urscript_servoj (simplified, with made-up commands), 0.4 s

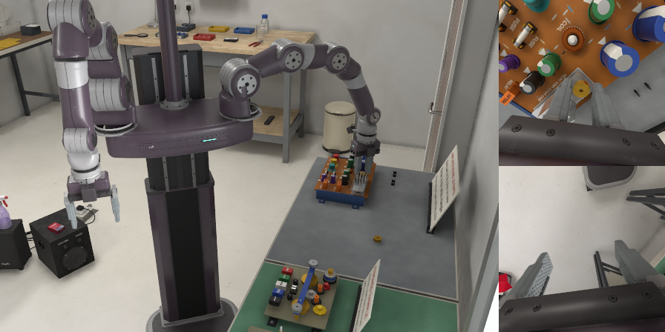R joints 16 16 30 122 0 11 -16, 320 -260 245, 0 0 -100, 0 100 0, 94. L joints 97 71 15 64 0 30 -96, 5 661 75, 0 0 -100, -2 100 0, 32. Torso joints 916. Base. Camera 1402 -136 938, -85 22 -47, 26 97 -1
right: servoj([0.2723, 0.2773, 0.5310, 2.1345, 0.0038, 0.2003, -0.2762])
right: rq_move(0)
left: servoj([1.6878, 1.2390, 0.2622, 1.1240, 0.0019, 0.5192, -1.6692])
left: rq_move(169)
set_torso([0.916])
set_base([0.000, 0.000, 0.0000])

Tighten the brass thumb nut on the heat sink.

left: servoj([1.6865, 1.2406, 0.2671, 1.1091, -0.0044, 0.5325, -0.7043])
